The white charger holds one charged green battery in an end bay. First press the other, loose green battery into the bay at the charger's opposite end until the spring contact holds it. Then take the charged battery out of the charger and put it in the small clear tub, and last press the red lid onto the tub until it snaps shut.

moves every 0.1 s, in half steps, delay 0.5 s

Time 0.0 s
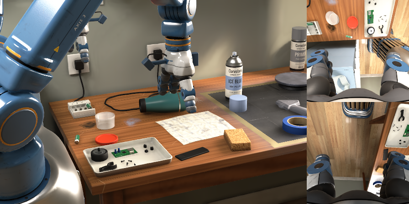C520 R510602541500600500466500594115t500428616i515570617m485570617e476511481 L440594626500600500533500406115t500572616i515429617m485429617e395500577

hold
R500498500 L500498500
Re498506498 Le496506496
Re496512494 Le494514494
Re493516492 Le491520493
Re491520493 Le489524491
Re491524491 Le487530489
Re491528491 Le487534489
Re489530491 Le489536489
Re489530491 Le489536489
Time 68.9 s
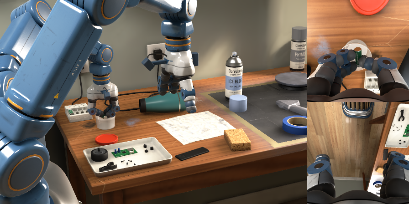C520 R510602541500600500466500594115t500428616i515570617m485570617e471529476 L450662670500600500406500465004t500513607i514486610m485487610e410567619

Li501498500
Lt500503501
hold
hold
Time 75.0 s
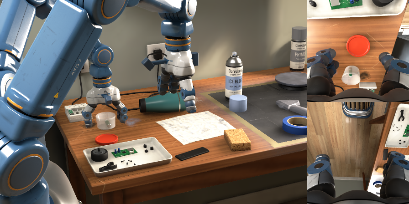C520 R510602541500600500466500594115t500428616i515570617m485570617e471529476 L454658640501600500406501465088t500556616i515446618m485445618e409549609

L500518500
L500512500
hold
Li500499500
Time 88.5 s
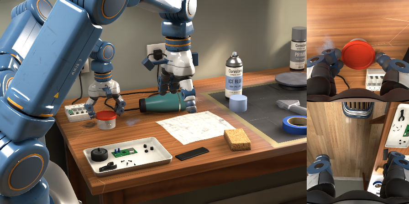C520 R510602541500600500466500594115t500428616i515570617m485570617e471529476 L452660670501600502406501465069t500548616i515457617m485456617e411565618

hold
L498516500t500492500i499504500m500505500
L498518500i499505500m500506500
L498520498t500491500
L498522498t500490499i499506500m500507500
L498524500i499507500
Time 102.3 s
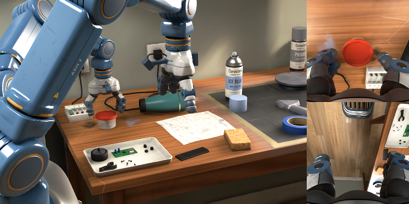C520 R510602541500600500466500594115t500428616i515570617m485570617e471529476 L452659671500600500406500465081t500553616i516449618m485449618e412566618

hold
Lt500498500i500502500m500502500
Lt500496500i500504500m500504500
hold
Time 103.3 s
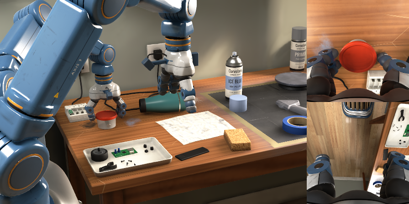C520 R510602541500600500466500594115t500428616i515570617m485570617e471529476 L452663671500600500406500465075t500550616i516452618m485452618e411569619

Lt500488499i499506499m500508499
hold
Lt500489499i500508499m500509499
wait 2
L500496500
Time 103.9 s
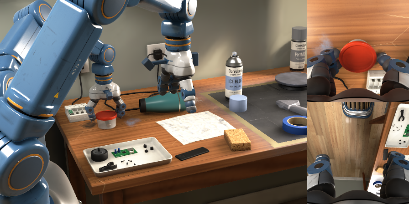C520 R510602541500600500466500594115t500428616i515570617m485570617e471529476 L452663671500600500406500465070t500547616i515455617m485454617e411569619

L500492500
L500488500
L500488498
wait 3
L498504500
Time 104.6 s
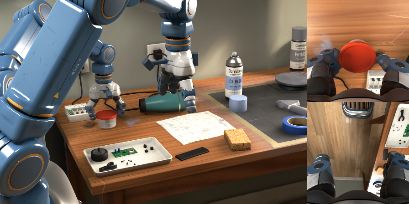C520 R510602541500600500466500594115t500428616i515570617m485570617e471529476 L452662671500600500406500465070t500547616i516455617m485454617e411568619

L498510500
L498510500
L500508500t500492499i499506499m501507499
Lt500497500i500502500m500502500
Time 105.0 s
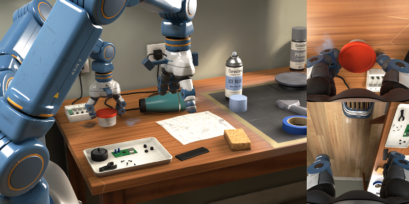C520 R510602541500600500466500594115t500428616i515570617m485570617e471529476 L452661671500600500406500465070t500547616i516455617m485454617e411567619

L500500500t500501500i500499500m500499500
Lt500501500i500499500m500499500
Lt500502500i500498500m500498500
Lt500502500i500497500m500498500
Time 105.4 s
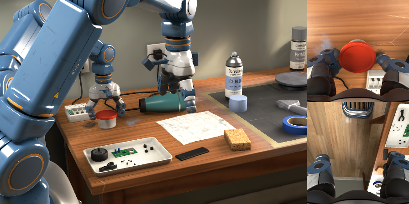C520 R510602541500600500466500594115t500428616i515570617m485570617e471529476 L452663671500600500406500465070t500547616i516455617m485454617e412568619

Lt500506500i500494500m500494500
Lm500495500
Lt500504500
Lt500501500m500499500
hold
L500492500
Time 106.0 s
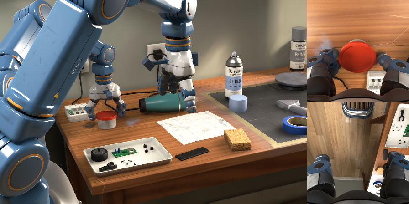C520 R510602541500600500466500594115t500428616i515570617m485570617e471529476 L452663671500600500406500465076t500550616i516452617m485452617e412569619

L500484500
L500474500
L498464500t500501500m500499500
L500454500
L500444498t500502500i499498500m500498500
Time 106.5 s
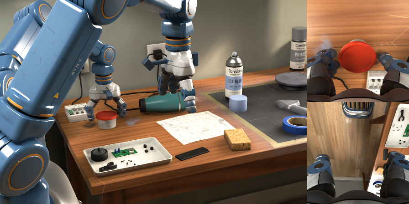C520 R510602541500600500466500594115t500428616i515570617m485570617e471529476 L452663671500600500406500465084t500554616i516448617m485448617e412568619

L500430498m500498500
L500424500t500502500i500497500m500497500
L500434500i500498500m500498500
L500454500
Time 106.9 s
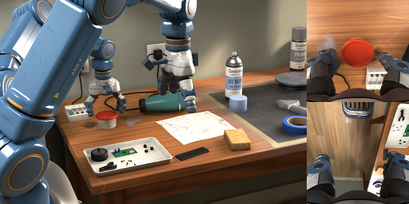C520 R510602541500600500466500594115t500428616i515570617m485570617e471529476 L452656672500600500406500465084t500554616i516448617m485447617e411564617

L500476500
L500492500
hold
hold
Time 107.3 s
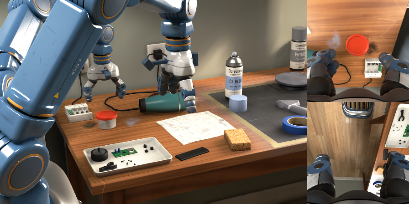C520 R510602541500600500466500594115t500428616i515570617m485570617e471529476 L452641671500600500406500465088t500556616i515446617m485445617e409556614

hold
hold
hold
hold
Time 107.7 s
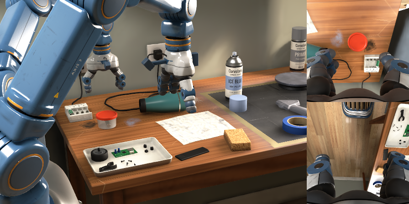C520 R510602541500600500466500594115t500428616i515570617m485570617e471529476 L452637671500600500406500465089t500556616i515445617m485445617e409555613

hold
hold
hold
hold
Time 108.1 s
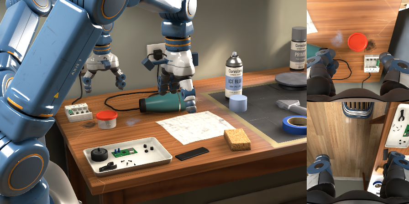C520 R510602541500600500466500594115t500428616i515570617m485570617e471529476 L452637671500600500406500465089t500557616i515445617m485445617e409555613

hold
hold
hold
hold
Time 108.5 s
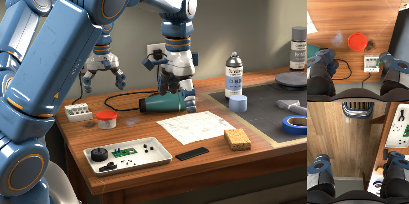C520 R510602541500600500466500594115t500428616i515570617m485570617e471529476 L452637671500600500406500465089t500557616i515445617m485445617e409555613

done
